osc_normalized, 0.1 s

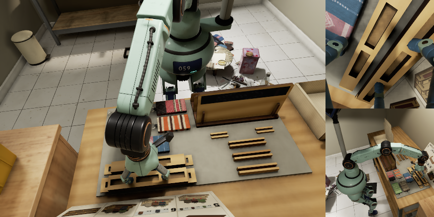R 599 -217 46, -11 0 -99, 99 -1 -11, 101, tips 0 -63 147, 49 27 146, -50 27 146. Base. Camera 845 -143 612, -65 -1 -76, 9 99 -8

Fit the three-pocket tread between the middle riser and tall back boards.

[-0.044, 0.056, 0.091, 0.000, 0.000, 0.000, -0.21, 0.000, 0.000, 0.000, 0.000, 0.000, 0.000, 0.000, 0.000, 0.000, 0.000, 0.000, 0.000]
